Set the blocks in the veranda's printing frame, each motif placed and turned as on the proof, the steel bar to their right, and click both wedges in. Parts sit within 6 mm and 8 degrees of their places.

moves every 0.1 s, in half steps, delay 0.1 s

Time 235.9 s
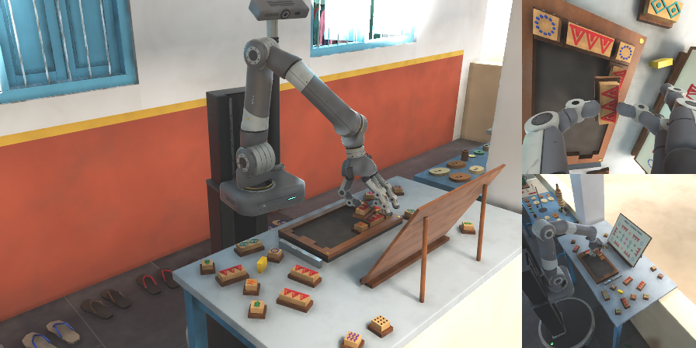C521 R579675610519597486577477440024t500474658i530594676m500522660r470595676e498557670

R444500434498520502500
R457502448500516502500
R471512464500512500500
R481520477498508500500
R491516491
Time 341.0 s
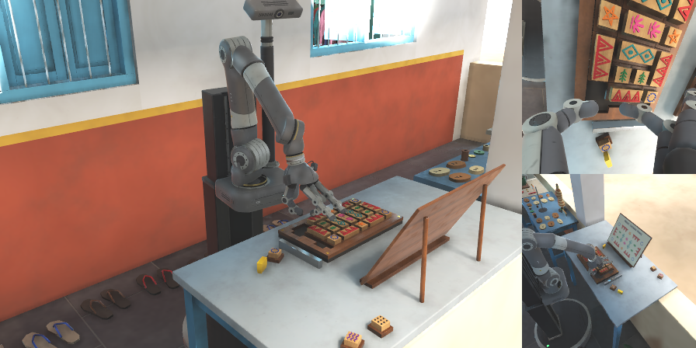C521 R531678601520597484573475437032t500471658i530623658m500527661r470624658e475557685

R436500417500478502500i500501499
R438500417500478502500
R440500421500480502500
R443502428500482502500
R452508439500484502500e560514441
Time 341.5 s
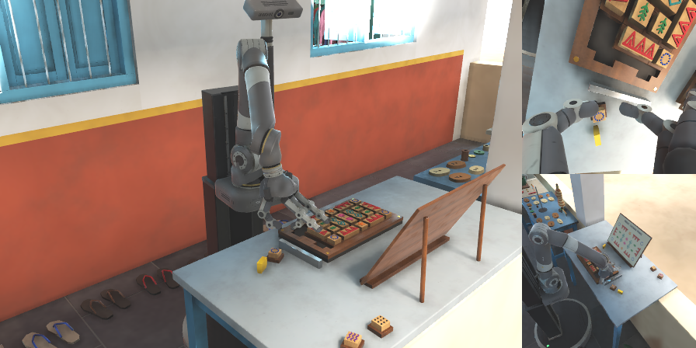C521 R513677578521597489585476453032t500471658i530624657m500527661r470625657e490558671

R462516451500486502500
R476524467498490502500
R485528480
R491520491498498500500
R496510497
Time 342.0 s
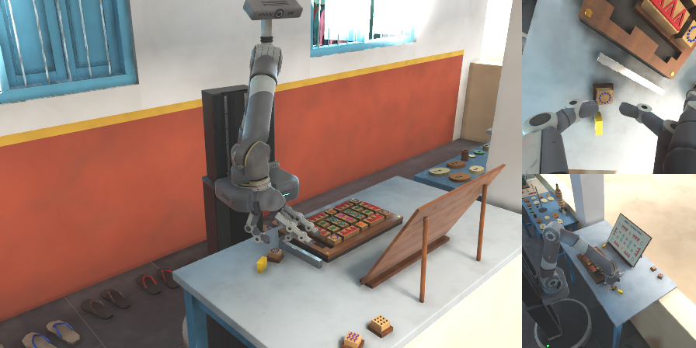C521 R506683568522597491589477461032t500471658i530625657m500527661r470625657e502562657

hold
hold
hold
hold
R500518502
R500536502
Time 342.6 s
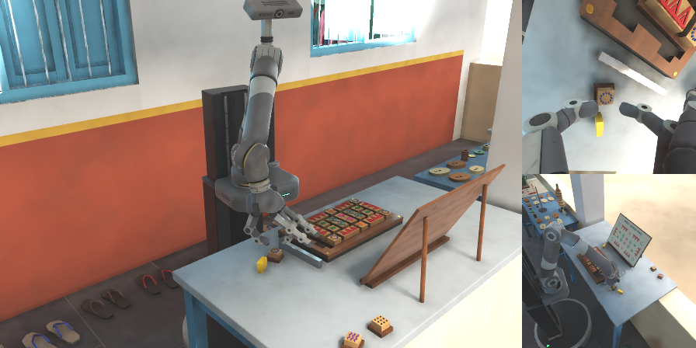C521 R505684568522597490589476462032t500471658i530625657m500527661r470625657e502562656

R500534500
R500520500t500504500m500495499
R500508502t500510500
R500504500t500504500m500495499
Rt500503500m500495500
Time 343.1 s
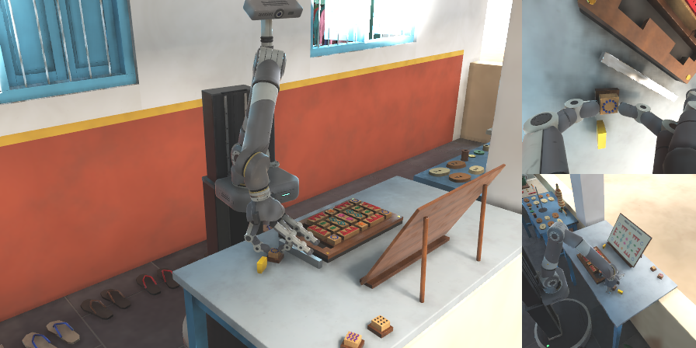C521 R505690568522597490589476462026t500474658i530625657m500524660r470625657e504564653

Rt500498499i500499501m500496499
R500500500t500500498i500496504m500493497r500497503
R500498500t500503497i500493506m500491495r500492506
R500484500i500492506m500492496r500491508
R502468502t500506498i500490508m500492497r500492506
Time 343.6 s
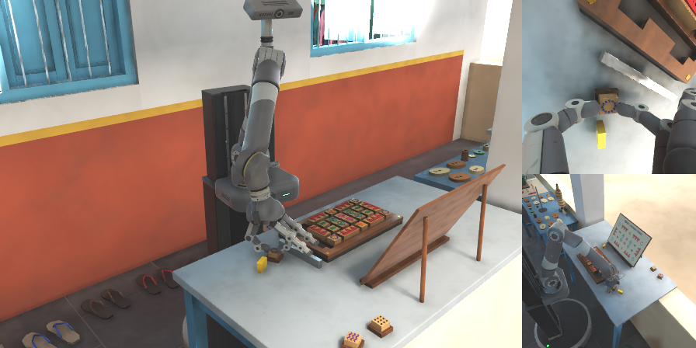C521 R505690568522597490589476462025t500474657i530619662m500522660r470619661e504564653

R505452509500504500500i500493505r500492506
R511442520502508500500i500496503r500492506
R523446537502512500500m500491496r500492505
R533460553500516500500i500497502r500492505
R544480566500522500500i500498501r500495503
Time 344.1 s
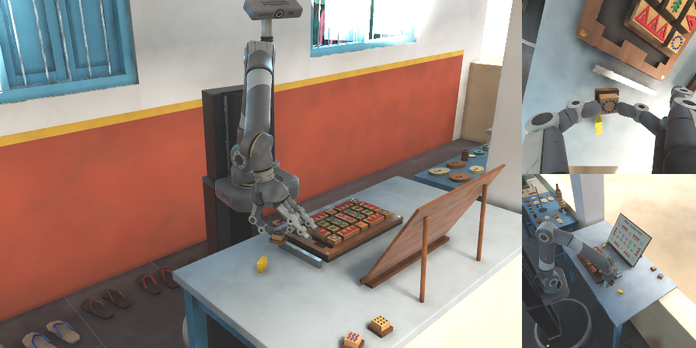C521 R509677575521597489586476455024t500475658i530609669m500523660r470608670e496559665

R550494575502526500500r500494503
R554500582502528500500
R555500584500530500500i500497502r500496502e442502557
R550498579500528500500t500505498i500496502r500495502
R544498566502524500500
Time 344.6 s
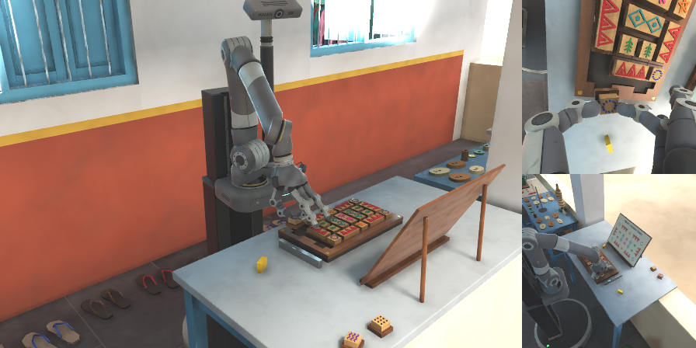C521 R523675596517597483572476434024t500475658i530606671m500523660r470600674e477557683

R532508549502516500500
R520520531502510500500i500497502r500497501
R512520516502506498500i500496502
R505512507
R500504502
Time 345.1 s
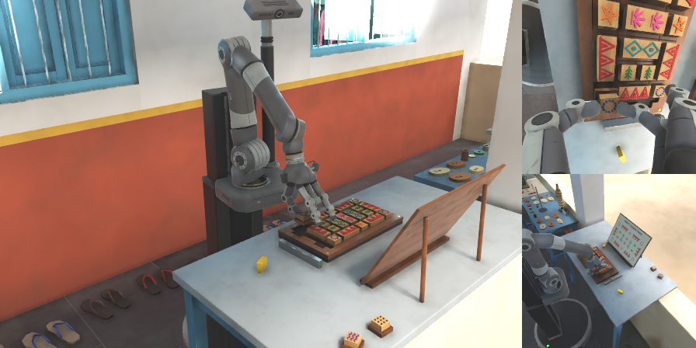C521 R530678606515597482563477426024t500475658i530600674m500522660r470595676e474557687

Ri500498501
hold
R500500500
hold
R502508498503500504500
R504522497511500512500
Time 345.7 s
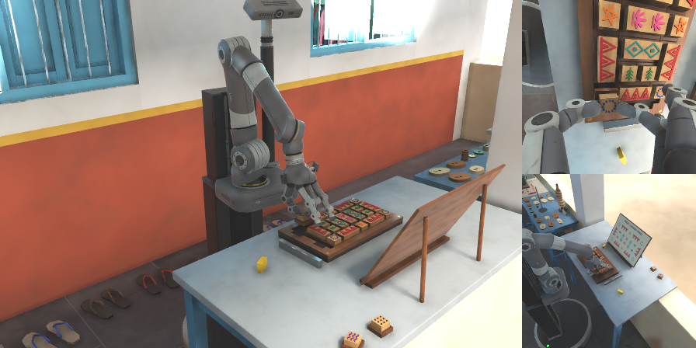C521 R530679606515597483563477426024t500475658i530598675m500522660r470595676e474557687

R504526497513500512500
R502520498509500507500
R500510498
R503506496
R502504498497500496500
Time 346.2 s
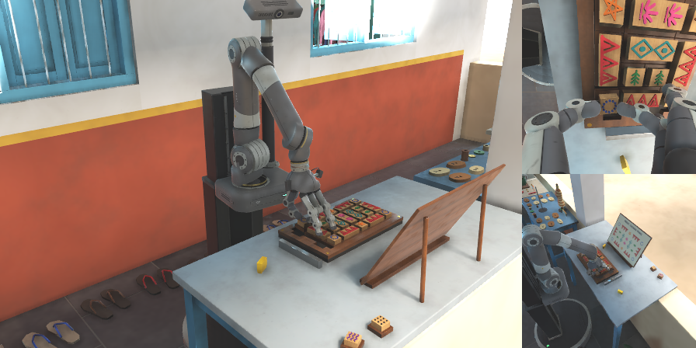C521 R531684605508599490565487425024t500475658i530598676m500522660r470595676e483557680

R498506502489500490500
R497510506487500488500
R499512506491500491500
R499510504495500495500
hold
